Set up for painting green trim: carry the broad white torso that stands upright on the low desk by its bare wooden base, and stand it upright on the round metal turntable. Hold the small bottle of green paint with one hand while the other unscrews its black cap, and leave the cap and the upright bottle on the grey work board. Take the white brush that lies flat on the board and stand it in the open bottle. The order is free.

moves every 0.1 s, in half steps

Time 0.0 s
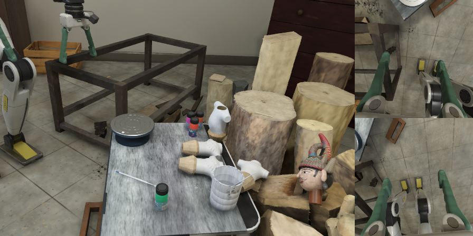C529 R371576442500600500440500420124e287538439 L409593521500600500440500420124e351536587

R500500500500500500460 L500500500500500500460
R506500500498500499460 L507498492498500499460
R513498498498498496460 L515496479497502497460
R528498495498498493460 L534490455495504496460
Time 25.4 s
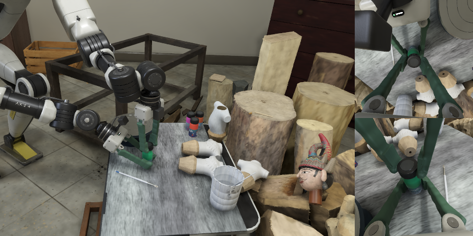C529 R489657448585551487484500401030e354591436 L486641448501600500552500585033e432575499

hold
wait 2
L498498499
hold
hold
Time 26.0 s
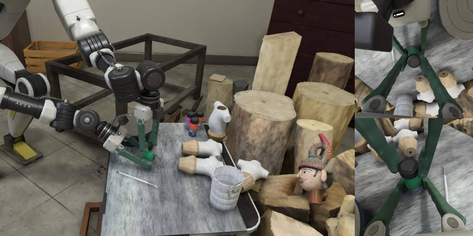C529 R489657448585551487484500401030e354591436 L486641448501600500552500585033e432575499

hold
L502494501
L504486501500506500500e513506519
L516482506500522500500e515512526
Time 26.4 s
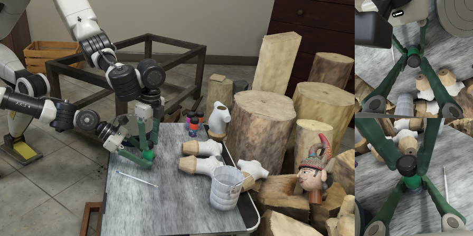C529 R489657448585551487484500401030e354591436 L486639448501600500556499583033e433576501

R500500500500500500530 L526482512499542502500e514516530
L540488518499564502500e509512523
L547496519500580500500e504508517
L547500516500588500500
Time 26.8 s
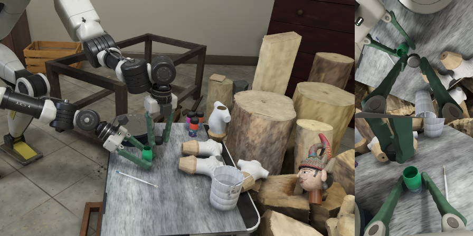C529 R489657448585551487484500401046e354591436 L495637452499600501589500546033e435578505

R497500500 L541504514498590499500
R492498501 L532508512498590499500
R479494503 L525512511498590499500
R459486504 L520514507498590499500
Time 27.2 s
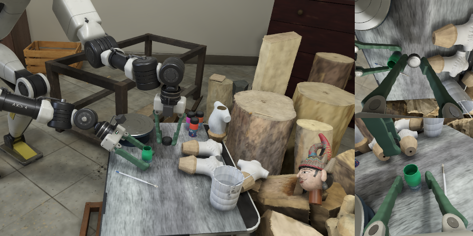C529 R487656448585551487484500401060e352593434 L501639454500600500599501488033e436579507

R439484506e440538456 L513520506498590499500
R421482506500498500500e427540447 L506526502498590499500
R407484504500496500500e415540445 L502532501500590500500
R395486502e409536446 L497536497500590500500
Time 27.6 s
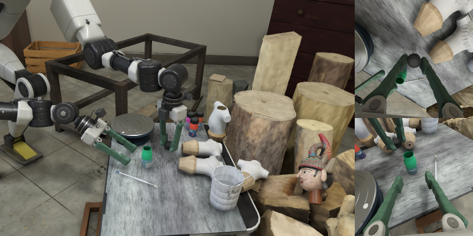C529 R468651449585552488486500401060e336601424 L503645455500600501563501422033e434582509

R397488501500496500500e413528448 L491542498500586500500
R415490501e429518460 L490548496497572500500
R441492502500496497500 L491552495497554500500
R470498501 L494548498500532500500
